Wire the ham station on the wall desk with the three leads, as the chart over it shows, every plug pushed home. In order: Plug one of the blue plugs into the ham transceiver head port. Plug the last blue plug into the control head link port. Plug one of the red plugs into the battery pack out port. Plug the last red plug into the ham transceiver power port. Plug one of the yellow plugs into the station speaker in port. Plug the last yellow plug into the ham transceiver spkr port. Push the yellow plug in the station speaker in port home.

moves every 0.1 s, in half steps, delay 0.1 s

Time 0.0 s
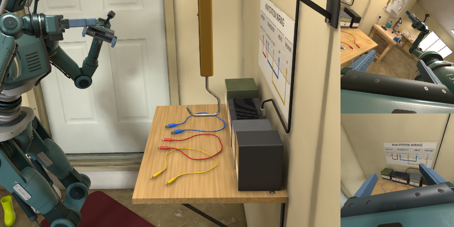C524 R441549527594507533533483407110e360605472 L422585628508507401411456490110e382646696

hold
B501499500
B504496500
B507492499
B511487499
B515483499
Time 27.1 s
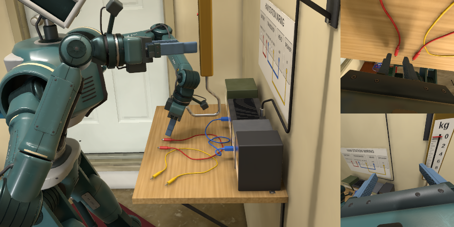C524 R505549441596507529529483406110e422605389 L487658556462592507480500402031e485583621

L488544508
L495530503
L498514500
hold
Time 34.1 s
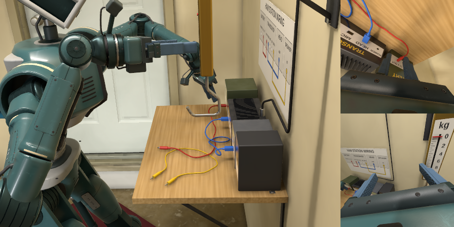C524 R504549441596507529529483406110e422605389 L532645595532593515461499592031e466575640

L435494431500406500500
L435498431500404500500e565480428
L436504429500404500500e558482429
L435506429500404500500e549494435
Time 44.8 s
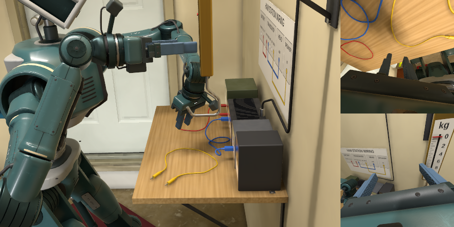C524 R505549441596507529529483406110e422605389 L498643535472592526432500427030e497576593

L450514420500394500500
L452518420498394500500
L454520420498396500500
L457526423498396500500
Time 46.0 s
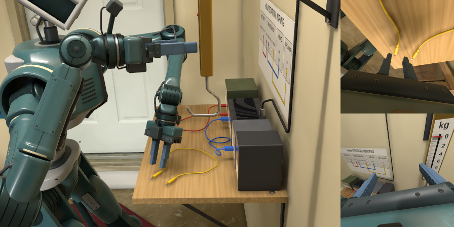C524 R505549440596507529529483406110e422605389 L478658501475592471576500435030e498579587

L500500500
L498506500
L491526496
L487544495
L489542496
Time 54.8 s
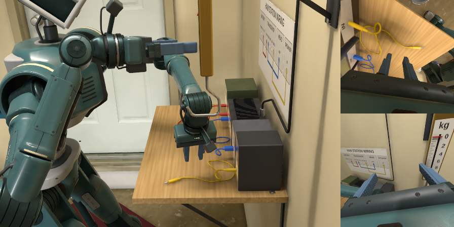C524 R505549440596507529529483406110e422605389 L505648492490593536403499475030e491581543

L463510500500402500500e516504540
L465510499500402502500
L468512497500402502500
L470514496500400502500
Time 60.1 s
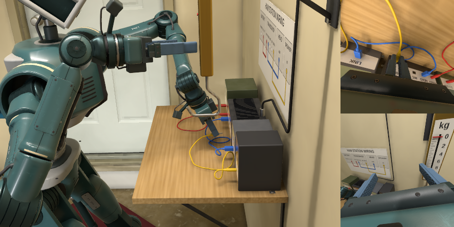C524 R505549441596506529530483406110e422605389 L529656543540592502494500600008e492569605

L523500507500520500500
L512500503
L504500501500502498500
hold
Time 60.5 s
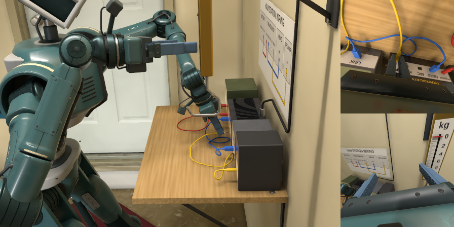C524 R505549441596507529529483406110e422605389 L533656544540592497508500600008e490570609

L498500502500500500500
L500500502
L502502502501500506500
L503504503501500513500e502492492
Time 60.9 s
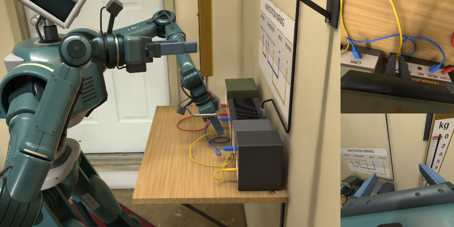C524 R505549441596507529529483406110e422605389 L533656544540592497508500600008e490570609

L508504502500500510500
L510500500
L511500498
L513500499
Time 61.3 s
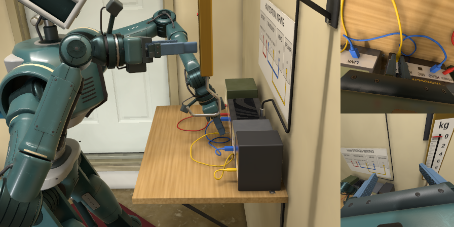C524 R505549441596507529529483406110e422605389 L535656544535594497508500600008e491569608

L513500499
L513500499500500498500
L515498499
L516498499
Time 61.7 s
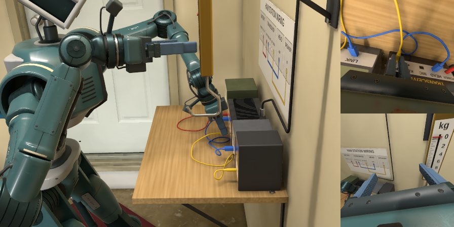C524 R504549441596506529529483406110e422605389 L536657544534594497508500600008e491569607

L518500500
L519500498
L519500498
L513498499
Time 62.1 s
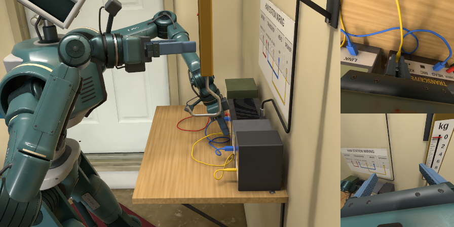C524 R504549441596506529529483406110e422605389 L538657544534594498508500600008e492570606

L506498499
L500496500498500498500
L498496500
hold
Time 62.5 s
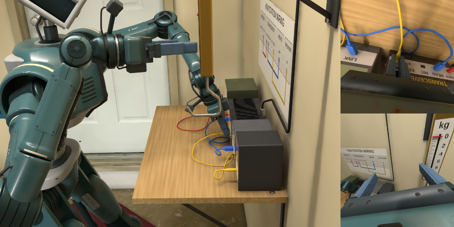C524 R505549440596507529529483406110e422605389 L538657544534594497508500600008e492570607

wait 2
L498498500500500500500
L500498500
L504498499
L510498500
L515498499500500498500
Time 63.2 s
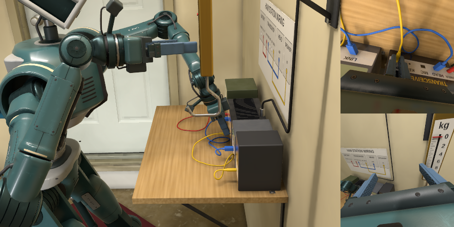C524 R505549441596507529529483406110e422605389 L538657544534594497508500600008e491570607

L520500500499500494500
L516500499
L510498500499500496500
L504498501500500498500
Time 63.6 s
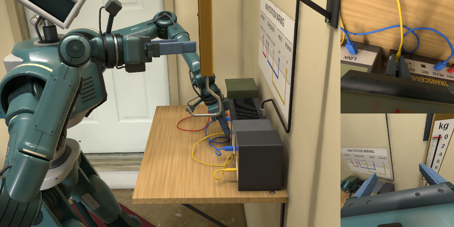C524 R504549441596506529529483406110e422605389 L539657544534594497508500600008e492570606

L500498500500500500500
L496498501
L494498501
hold
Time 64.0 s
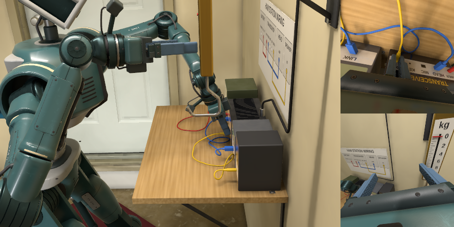C524 R505549440596507529529483406110e422605389 L539657544534594497508500600008e492570607

hold
L498498500500500500500
hold
hold
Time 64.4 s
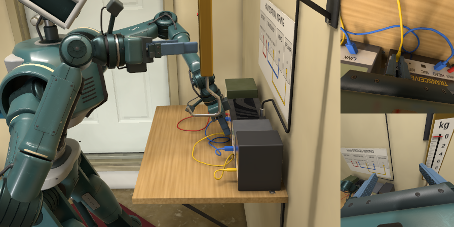C524 R505549440596507529529483406110e422605389 L539657544535594497508500600008e492570607

hold
L500500500
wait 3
L500500500500500500525
hold
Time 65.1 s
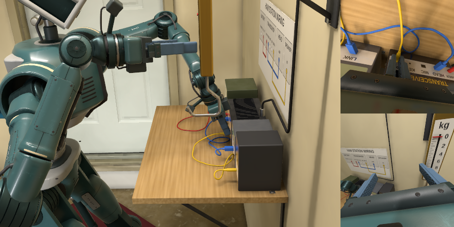C524 R505549441596507529529483406110e422605389 L539657544535594497508500600008e492570607

hold
hold
hold
hold
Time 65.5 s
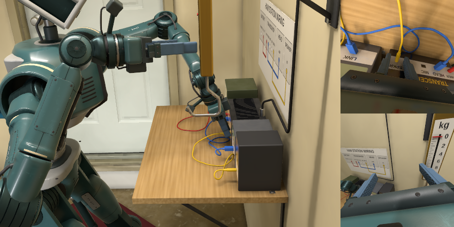C524 R505549441596507529529483406110e422605389 L539657544535594497508500600033e492570607

L498498500
L492484500
L483462503
L469438503
L453422502
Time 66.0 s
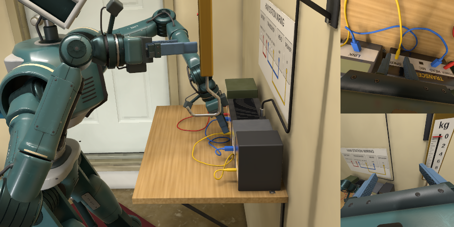C524 R505549440596507529529483406110e422605389 L536651544535594497508500600033e491568608

L442414502
L438416503500500502500
L440424503e468456524
L446436505e469460520
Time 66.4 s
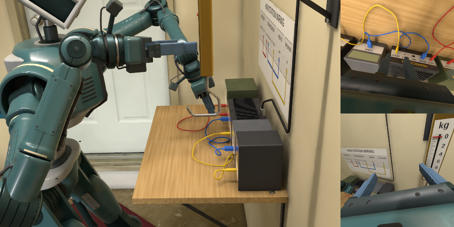C524 R505549440596506529530483406110e422605389 L525634545535594497508501600033e485559614

L456452503
L469468502
L484484501
L494494501
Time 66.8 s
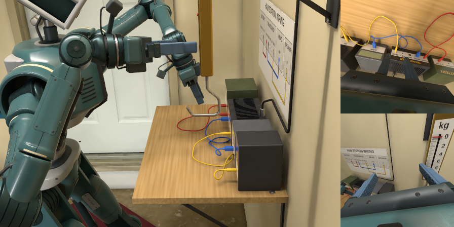C524 R505549441596506529530483406110e422605389 L517625546535594497508500600033e479553618

hold
hold
L505500478500500500488
L509502457
L515508430
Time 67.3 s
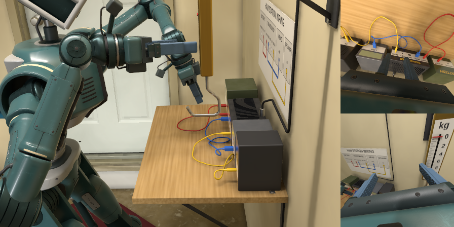C524 R504549441596506529529483406110e422605389 L517624545534594497508500600033e480552617

L519512412500500498500
L521516404e541500404
L519520404e535506403
L519524404498500498500e528512406
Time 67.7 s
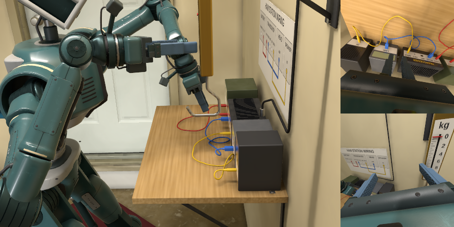C524 R505549440596507529529483406110e422605389 L520627528535594498508500600021e488552600

L518528406
L520530406499500496500
L522534409
L521540412499502496500
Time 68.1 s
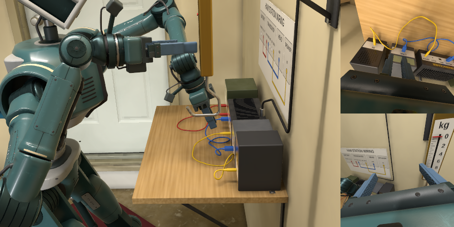C524 R505549441596507529529483406110e422605389 L523632510536593497508500600021e493556580

L522544417
L521548429499500496500
L522548445
L517544467
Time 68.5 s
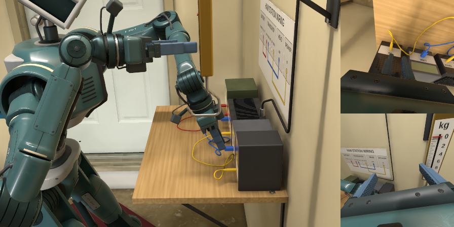C524 R505549440596507529529483406110e422605389 L528641490538592497508500600021e495565562

L514534485
L508518493
L504506499
hold
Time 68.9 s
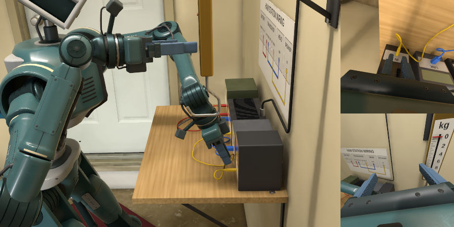C524 R505549441596507529529483406110e422605389 L531649485539592497508500600021e494571556

hold
L500500500
L502504500
L510526500
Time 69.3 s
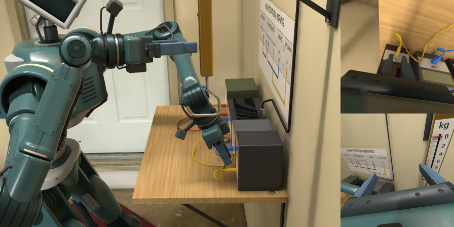C524 R505549441596507529529483406110e422605389 L531649485539592497508500600021e495571556

L518548502502500498500
L516546501
L509528498
L502512498
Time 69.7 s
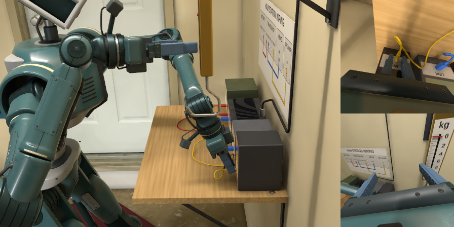C524 R505549440596507529529483406110e422605389 L533656486539592498508499600021e495576554

L500504500
hold
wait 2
L500500500500500500479
hold
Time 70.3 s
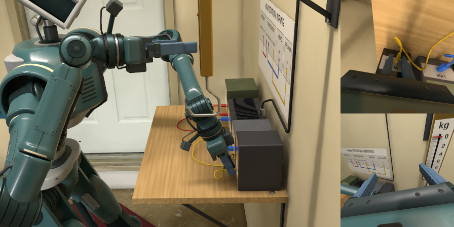C524 R505549441596507529529483406110e422605389 L534657485539592498508499600021e495577554

hold
hold
hold
hold
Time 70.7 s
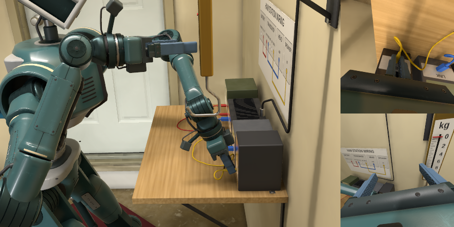C524 R505549441596507529529483406110e422605389 L534657486539592498508499600008e495577554

L500500498500500502500
L500500498499500504500
L502500498499502504500
L509500498
L513500497
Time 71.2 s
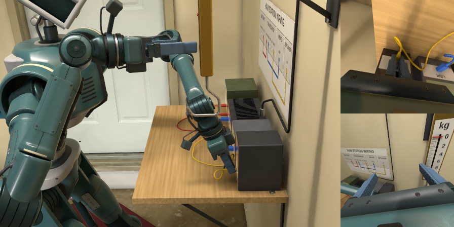C524 R504549441596507529529483406110e422605389 L534657486538593498508499600008e495577554

L517500497499500496500
L519502498
L515500497
L509500498498502498500
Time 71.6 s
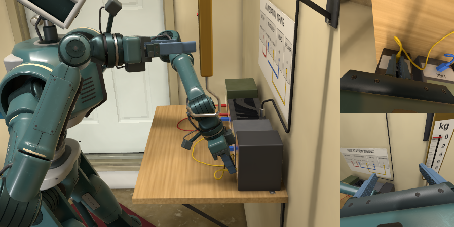C524 R504549441596506529529483406110e422605389 L534657486537593498508499600008e495578554

L504500499498502500500
L500500498
L498500498500500500500
hold
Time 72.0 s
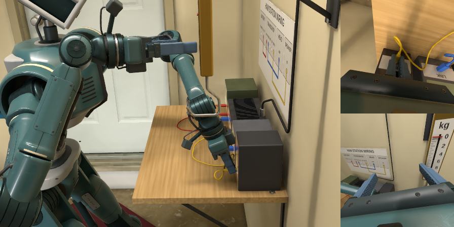C524 R505549441596507529529483406110e422605389 L534657486537593497508500600008e495577554

hold
hold
L496500499
hold
hold
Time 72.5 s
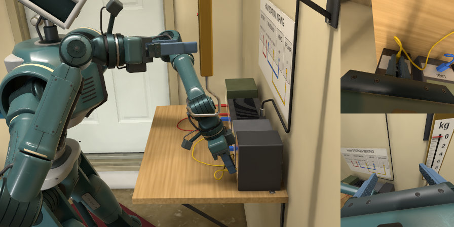C524 R505549441596507529529483406110e422605389 L534657486537593498508499600008e495577554

hold
L494500499500500500516
hold
hold
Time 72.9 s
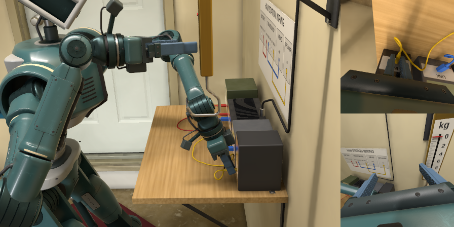C524 R505549441596507529529483406110e422605389 L534658485537593497508500600013e495577554

L502500500
L498488500
L492468500
L483442503
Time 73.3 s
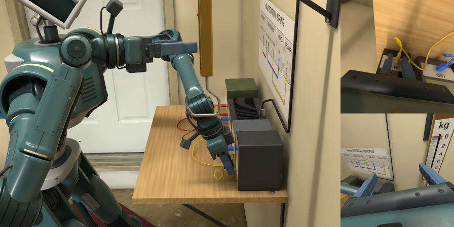C524 R505549440596507529529483406110e422605389 L533656485537593498508499600024e495577554

L475418503
L467404501e490432518
L463400502500500502500e486428517
L459402501e486438519
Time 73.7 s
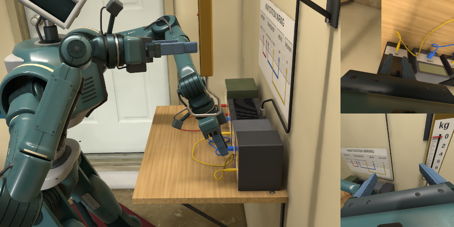C524 R505549441596506529530483406110e422605389 L527638486538593497508500600024e494566558

L454404504e484442519
L446410505
L436418505
L442458504
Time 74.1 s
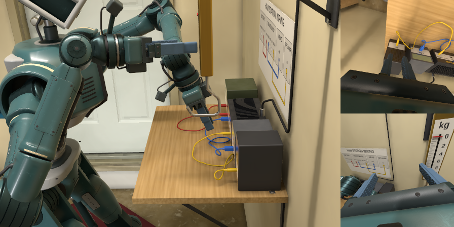C524 R505549441596506529530483406110e422605389 L517619487537593497508500600024e490553561

L463518502
L486556499
L500554498
L504534501
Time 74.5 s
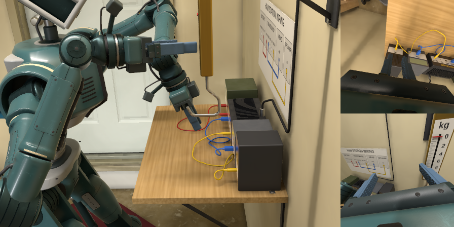C524 R505549441596507529529483406110e422605389 L511620487537593497508500600024e489551562

L502514500
hold
hold
hold
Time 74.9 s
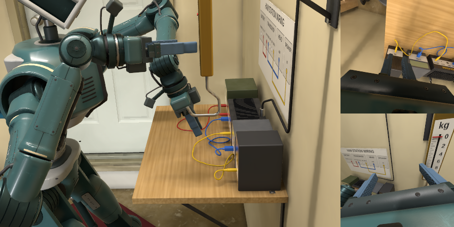C524 R505549441596507529529483406110e422605389 L511625487537593497508500600024e490553561

hold
hold
hold
hold
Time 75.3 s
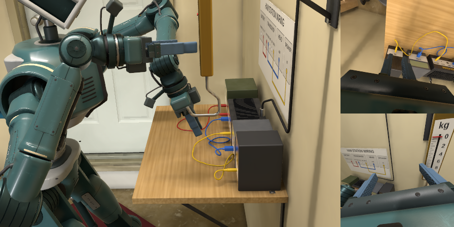C524 R505549441596507529529483406110e422605389 L511625487537593497508500600024e490553561

hold
hold
hold
hold
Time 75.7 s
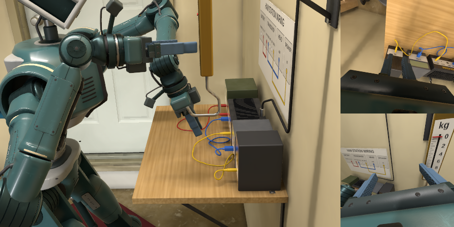C524 R505549441596507529529483406110e422605389 L511625487537593497508500600024e490553561

done
